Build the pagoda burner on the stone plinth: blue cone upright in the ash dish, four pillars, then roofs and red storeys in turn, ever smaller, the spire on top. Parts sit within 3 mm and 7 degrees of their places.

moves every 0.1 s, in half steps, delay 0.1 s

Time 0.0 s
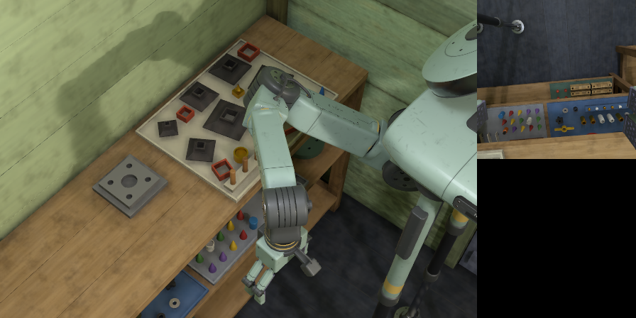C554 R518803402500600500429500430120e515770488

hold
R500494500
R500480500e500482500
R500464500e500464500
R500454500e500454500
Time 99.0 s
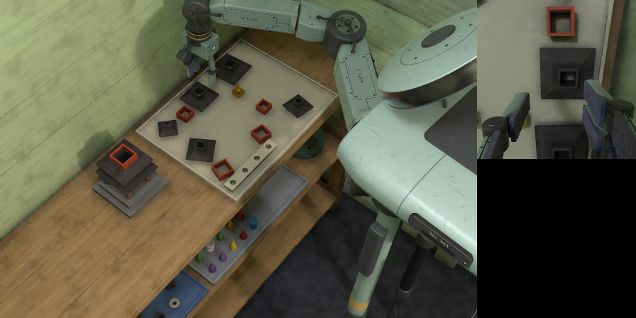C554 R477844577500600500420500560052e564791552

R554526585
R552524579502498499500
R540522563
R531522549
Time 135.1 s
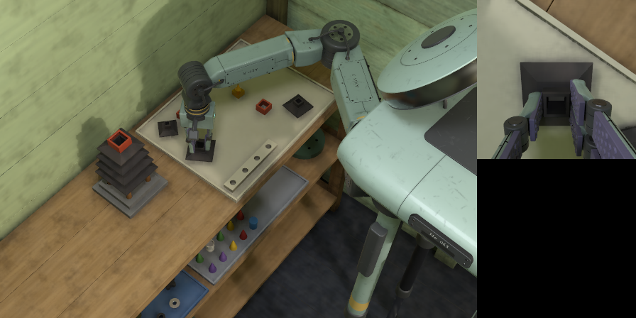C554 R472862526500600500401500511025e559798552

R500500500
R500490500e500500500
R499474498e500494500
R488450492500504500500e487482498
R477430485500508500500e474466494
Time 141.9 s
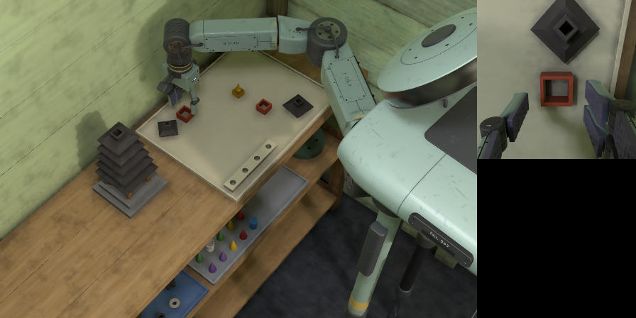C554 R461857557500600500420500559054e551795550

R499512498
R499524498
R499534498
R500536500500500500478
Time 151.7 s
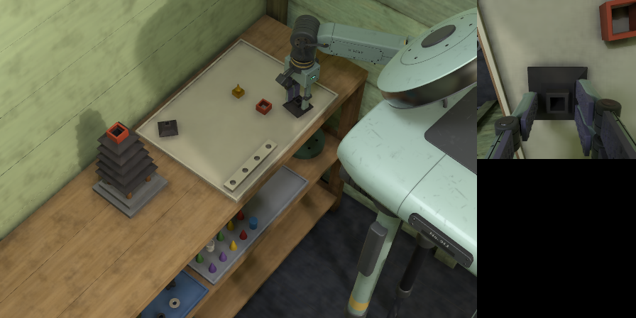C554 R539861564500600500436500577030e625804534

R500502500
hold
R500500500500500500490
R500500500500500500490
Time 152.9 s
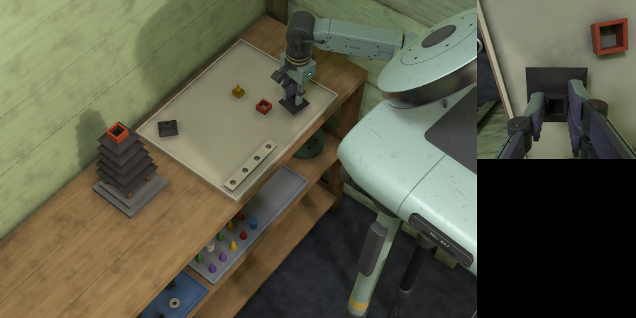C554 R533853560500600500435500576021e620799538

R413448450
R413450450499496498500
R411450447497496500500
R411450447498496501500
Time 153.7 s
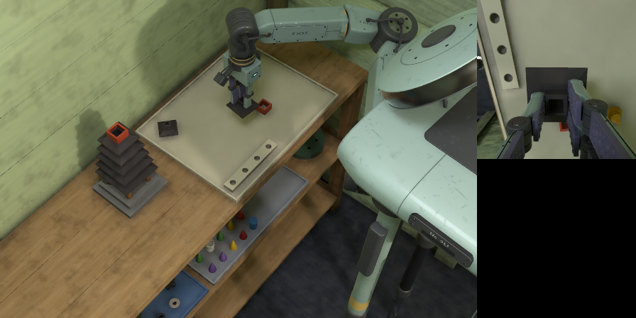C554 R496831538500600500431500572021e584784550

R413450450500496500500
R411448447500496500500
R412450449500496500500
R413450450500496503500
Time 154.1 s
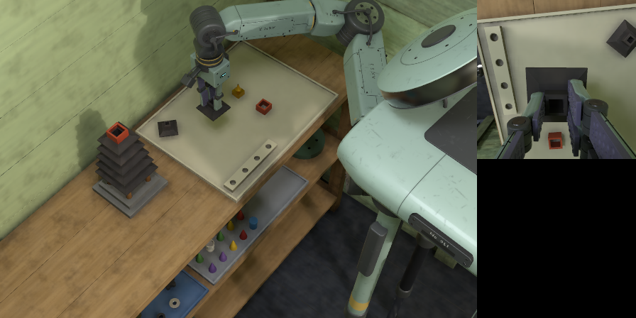C554 R477820528501600500429501570021e563776548

R410448450500496503500
R410448450501496502500
R412450449501496502500
R412452449501496502500
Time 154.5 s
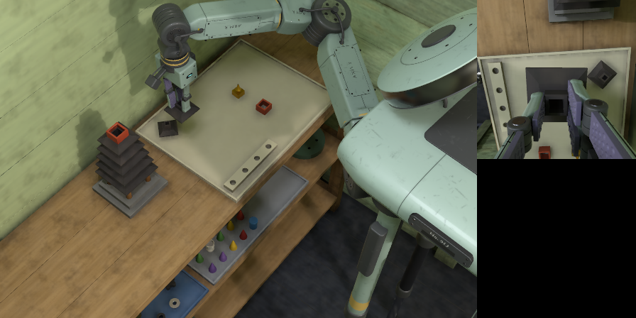C554 R459809517501600500427500568021e543769542

R412454449500496500500
R411456447500496500500
R412466449500496503500
R419476454501496504500
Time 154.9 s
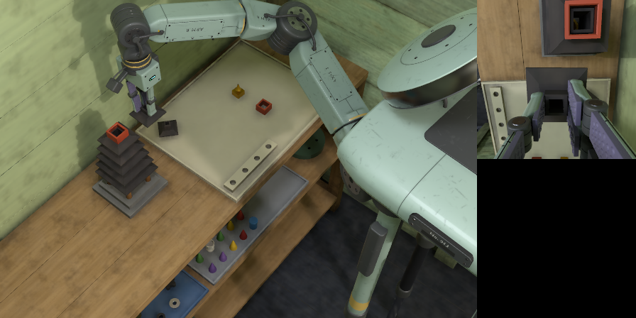C554 R440800506501600499425501566021e523765530

R429486460501496502500
R446496470
R462506480
R478512490
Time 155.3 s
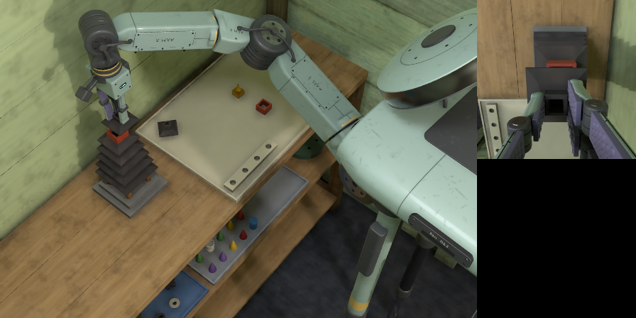C554 R428799499501600500424501565021e511765519

R492510496
hold
hold
hold
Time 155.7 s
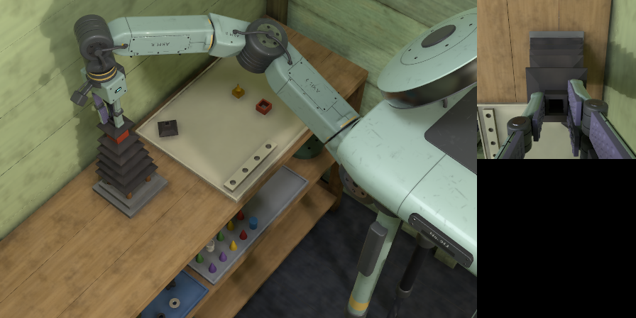C554 R427800499500600500424500565021e511766519

R500508500
R500516500500498500500
R498520501
R498518501
R500514500
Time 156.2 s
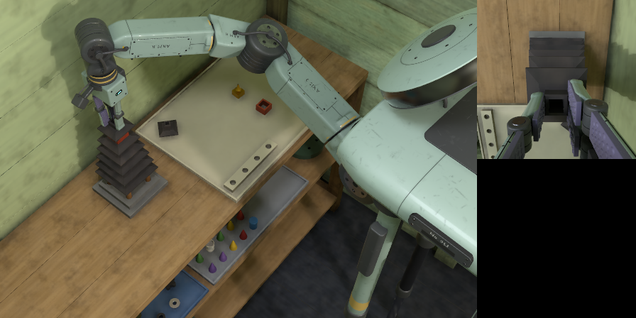C554 R427803499500600500423500564021e511768520

R500510500
hold
R500502500
hold
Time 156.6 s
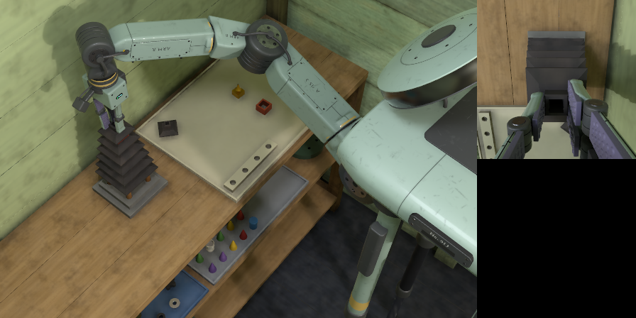C554 R427805499500600500423500564021e511768521

hold
R500500500500500500512
hold
hold
hold
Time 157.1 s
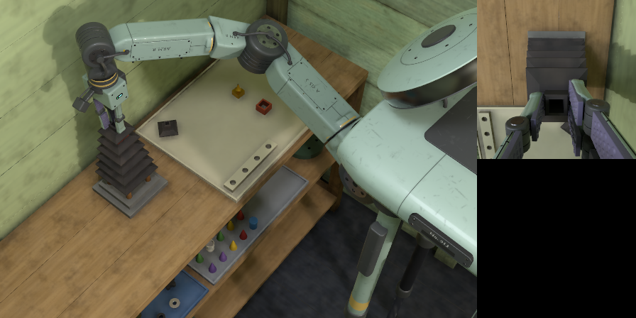C554 R427805499500600500423500564030e511768521

hold
hold
R500494500
R500482500
R511472507
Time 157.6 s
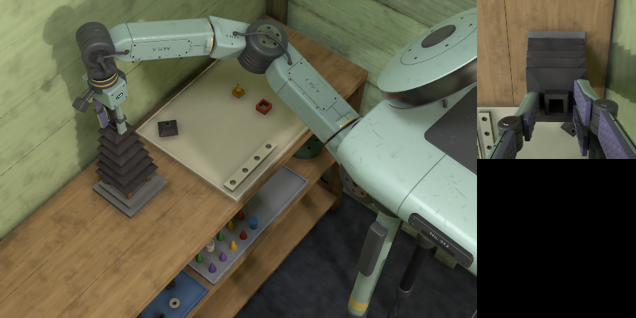C554 R427804499500600500423500564033e511768520

R527466519
R551472538
R572486551
R587504562500500500517
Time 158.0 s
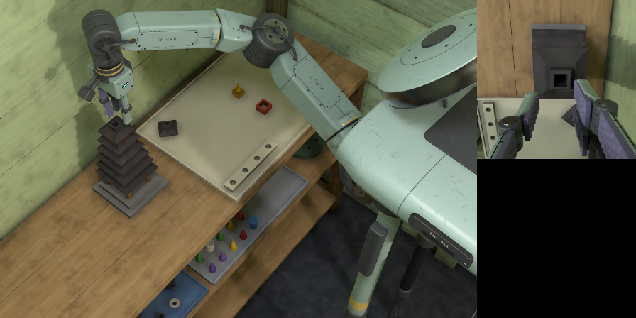C554 R434798504500600500423500564033e520765527

R588518564
R586532564
R582546559
R579558556
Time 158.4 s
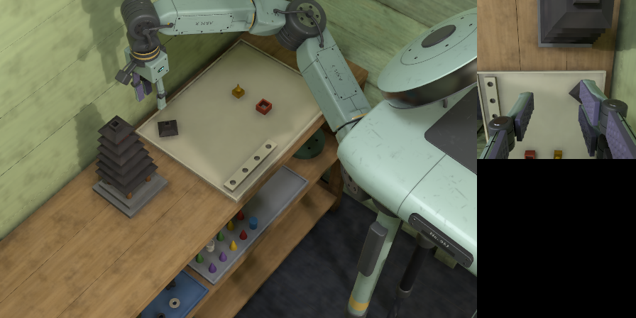C554 R452803517499600501423499564050e539767539

R579562556e583542545
R578562557
R575560554
R576562556
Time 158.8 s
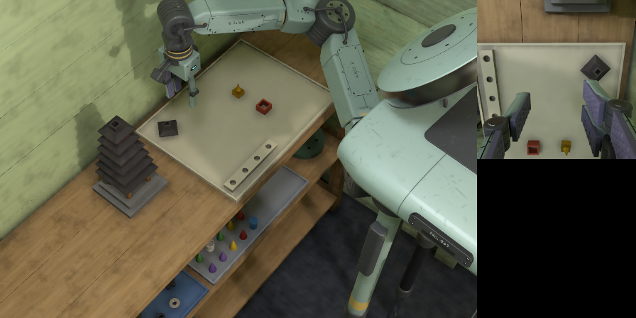C554 R468816529500600500423499564050e557776548

R578562555
R578562555
R576562556
R576560556
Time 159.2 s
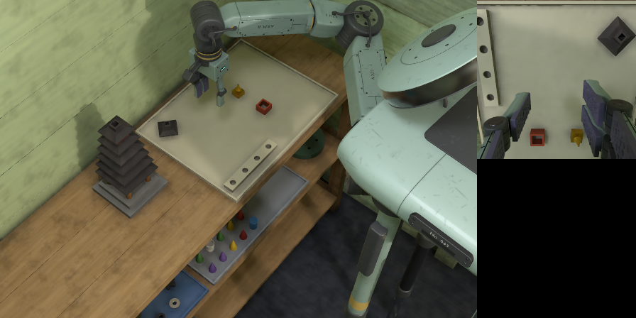C554 R485829540500600500423500564050e575784551

R574558553
R575560554
R575560554
R574560553
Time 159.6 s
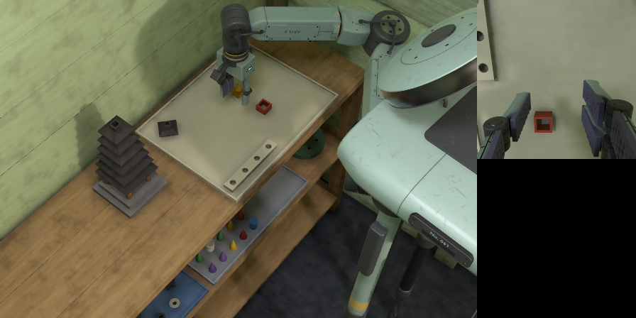C554 R500841552500600500423500564050e592792549

R566554547
R554548538
R539540527
R523530517
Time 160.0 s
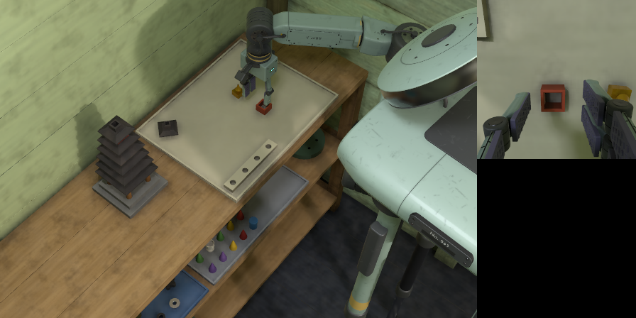C554 R513852561500600500423500564050e603798547

R513522510
R505512503
hold
hold
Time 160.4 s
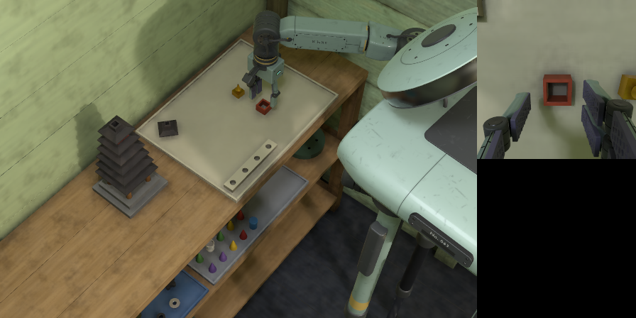C554 R515856562500600500423500564050e604799546

hold
R498514501
R498526501
R498536501
R500536500500500500478
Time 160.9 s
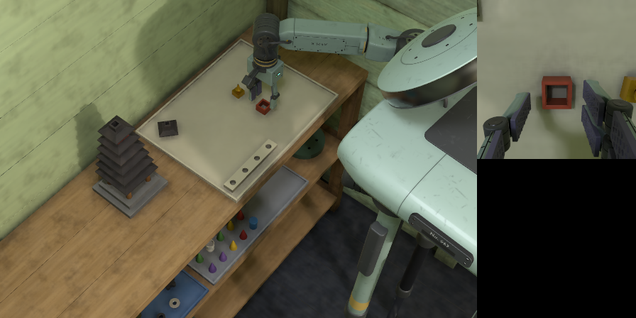C554 R515860563500600500423500564050e604802546

R500530500
R500520500
R500510500
hold
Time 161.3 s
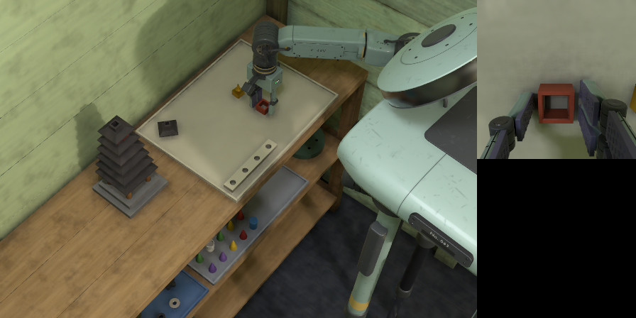C554 R515865563500600500423500564036e604804546

hold
R500500500500500500490
R500500500500500500490
R500500500500500500490
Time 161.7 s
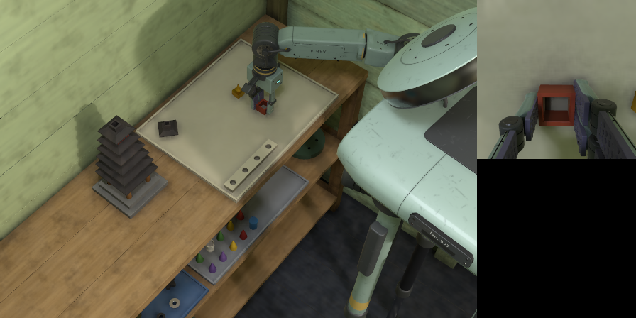C554 R515866563500600500423500564031e604804546

hold
R500498500
R500488500
R495474497
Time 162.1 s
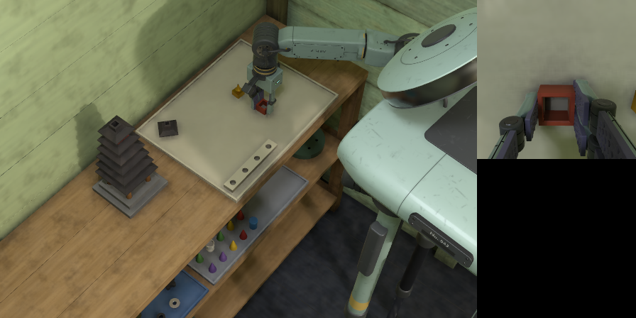C554 R515865563500600500423500564031e604803546

R479458484
R460446471e463480513
R444440459
R432438450
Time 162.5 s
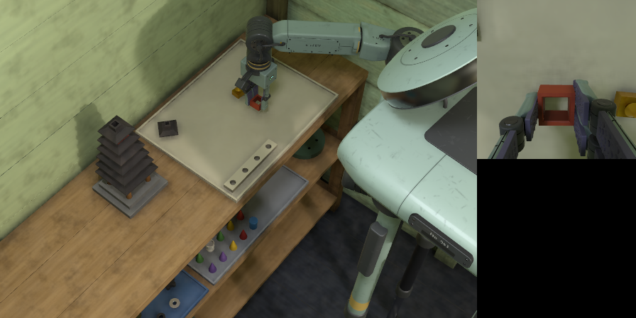C554 R508854557500600500423500564031e597799548

R426436447
R426438447
R426438447
R425438446
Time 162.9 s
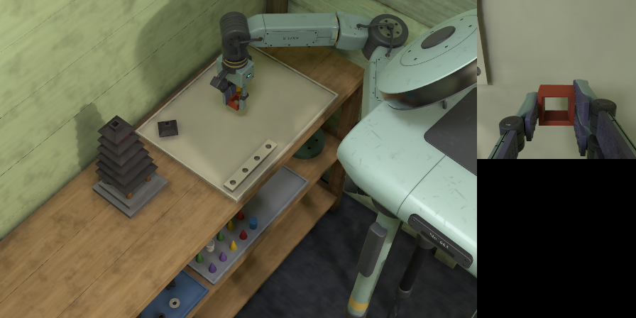C554 R492841546500600500423500564031e582791551

R424436444
R426438447
R425436446
R425436446
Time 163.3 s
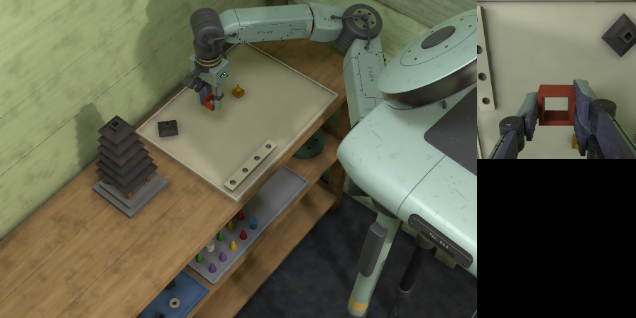C554 R476827535500600500423500564031e564782550

R426438447
R426438447
R425436446
R425438446
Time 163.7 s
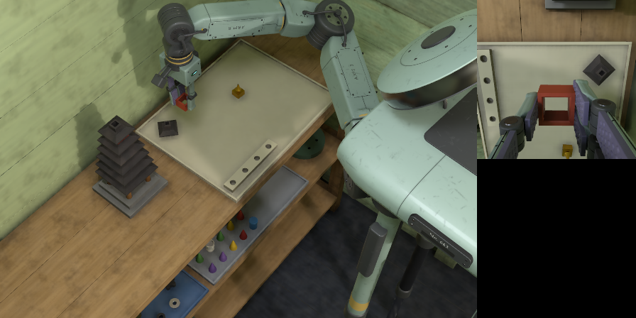C554 R461814523501600500423500564031e546774544

R426438447
R426440447
R422444443
R418454441501502502500
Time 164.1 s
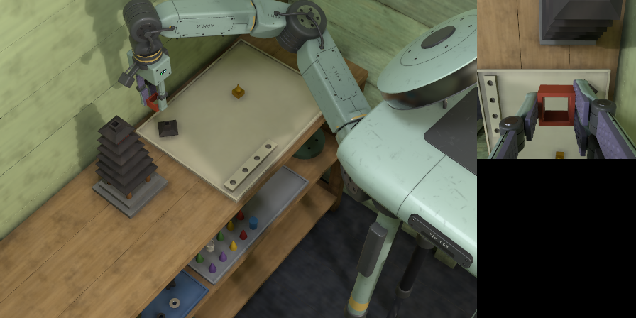C554 R445801512501600500423501564031e528767534

R424468444
R430480449
R442492460
R457502471
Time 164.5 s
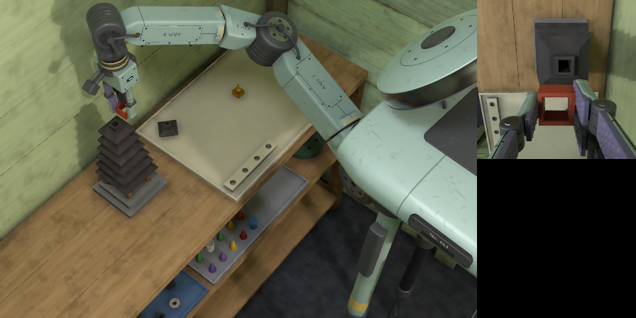C554 R431796501501600500424500565031e513765521

R476510484
R489512493
R496508498
hold
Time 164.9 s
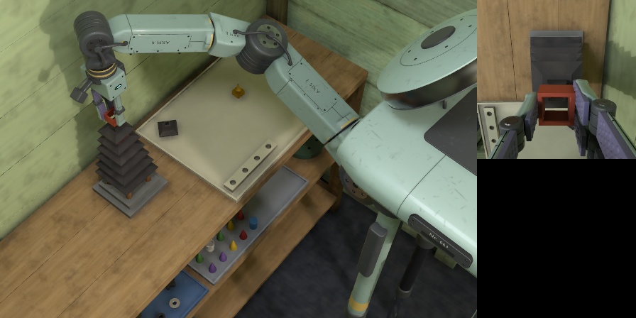C554 R427798499500600500424500565031e510766519

hold
hold
R500508500
R500516500500498500500
R500518500
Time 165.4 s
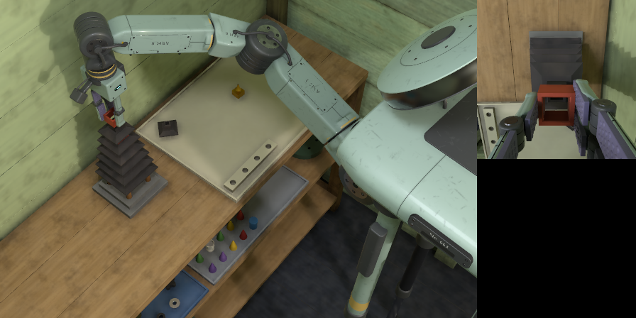C554 R427799499500600500424500564031e510767519

R500518500
R500518500
R500516500
R500514500
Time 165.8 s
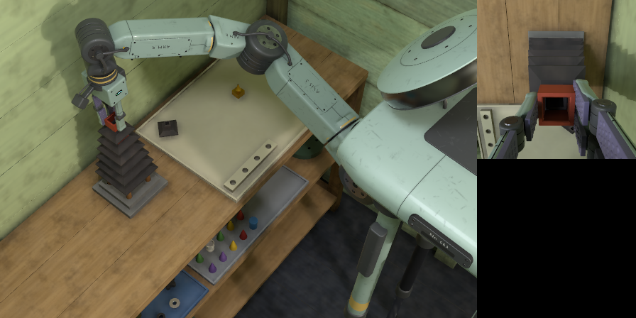C554 R427803499500600500423500564031e511768520

R500510500
R500506500
hold
hold
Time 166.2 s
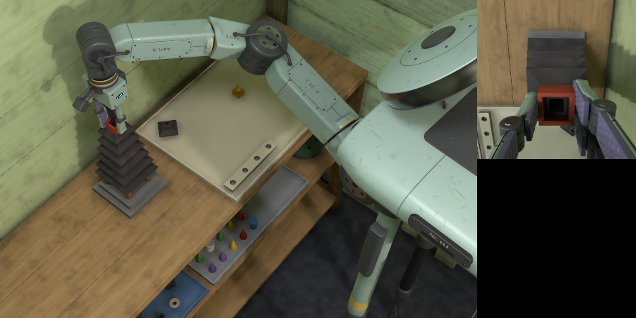C554 R427805499500600500423500564031e511769521

R500500500500500500512
hold
hold
hold
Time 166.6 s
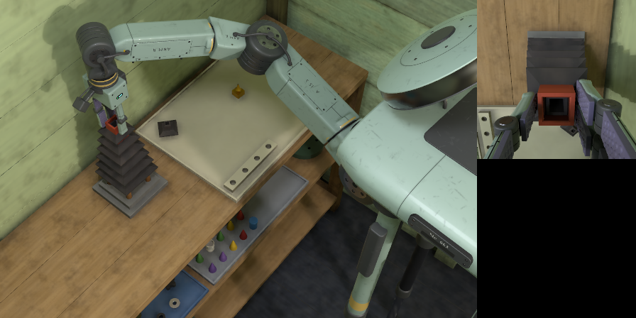C554 R427805499500600500423500564043e511769521

R500498500
R500488500
R501476502
R504464507500502500500
